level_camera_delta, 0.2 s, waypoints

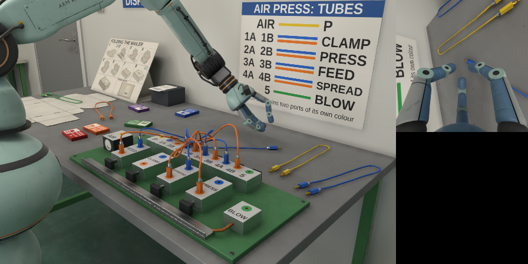R 206 337 1014, 68 70 -24, -69 71 13, 27, tips 0 -22 147, 19 11 147, -19 11 147. Base. Camera 406, 0 34 94, 100 0 0

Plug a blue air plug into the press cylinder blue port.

R500526500506506498501t500500500i500500500m500500500 B500500500
